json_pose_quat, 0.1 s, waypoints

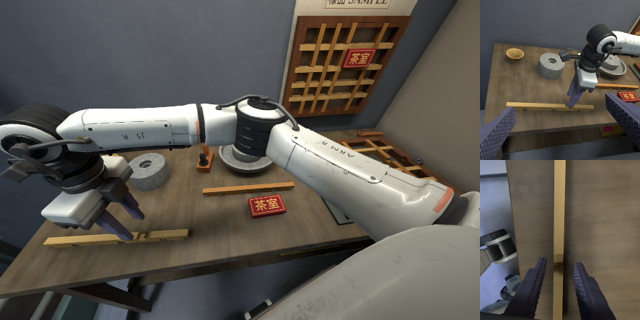R 419 119 874, 0 -1 -100, 87 -49 0, 39. L 274 334 1132, 64 -54 -55, -39 -84 37, 128. Base. Head -26 42. Camera 145 -36 1247, 67 -32 -67, -43 -90 0
{"right": {"position": [0.419, 0.119, 0.874], "rotation": [0.001, 0.864, 0.504, -0.003], "gripper": 0.039}, "left": {"position": [0.274, 0.334, 1.132], "rotation": [0.262, 0.874, -0.106, 0.396], "gripper": 0.128}, "base": [0.000, 0.000, 0.000], "head": [-0.448, 0.736]}

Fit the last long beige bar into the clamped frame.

{"right": {"position": [0.425, 0.141, 0.858], "rotation": [0.000, 0.830, 0.557, -0.001]}, "left": {"position": [0.273, 0.333, 1.132], "rotation": [0.263, 0.873, -0.106, 0.396]}, "head": [-0.438, 0.737]}
